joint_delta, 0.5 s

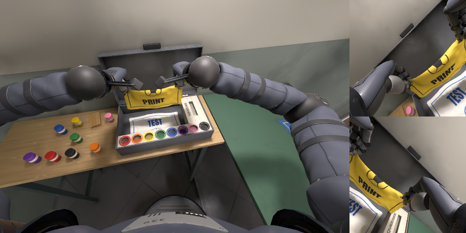R joints 75 28 -69 119 34 -87 61, 545 -15 225, 31 4 -95, 90 30 30, 0, tips 14 41 124, 22 50 126, 4 49 126, -13 47 122, -27 49 109. L joints 82 56 -76 134 39 -88 74, 514 186 225, 30 5 -95, -95 0 -30, 0, tips 17 -46 123, 20 -58 126, 4 -51 124, -13 -50 122, -28 -51 109. Torso joints 693. Base. Head 0 52. Camera 125 0 558, 62 0 -79, 0 -100 0

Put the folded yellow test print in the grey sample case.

R485458468410468582472500t506537480i496477489m501488494l500500500 L468534472465451558498501t503468481i500520491m501507496r500500500l500500500 B500500500 E499500
